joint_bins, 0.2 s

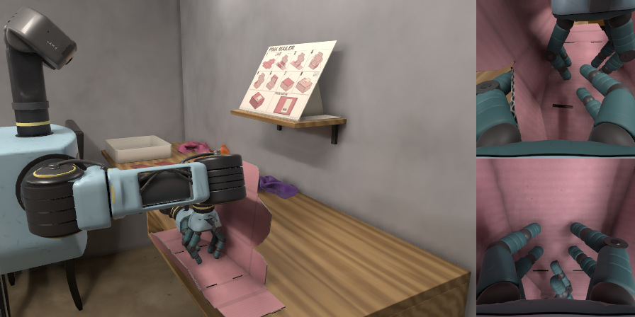R joints 91 8 -107 88 92 -73 -104, 429 31 17, 0 0 -100, -100 -4 0, 37, tips 18 -26 131, 19 26 131, -19 27 131, -19 -26 131. L joints 21 51 -43 97 129 -45 -5, 465 90 33, 21 -94 -26, -98 -19 -11, 63, tips 18 39 131, 19 -41 131, -19 -39 131, -19 39 131. Torso joints 637. Base. Camera 42 -861 528, 47 85 -24, 87 -49 0

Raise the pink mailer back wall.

128 128 128 127 128 128 127 88 128 128 128 128 128 128 128 128 128 128 128 128 128 126 128 125 128 127 126 110 128 128 128 128 129 128 128 128 128 128 128 128 128 128 128 128
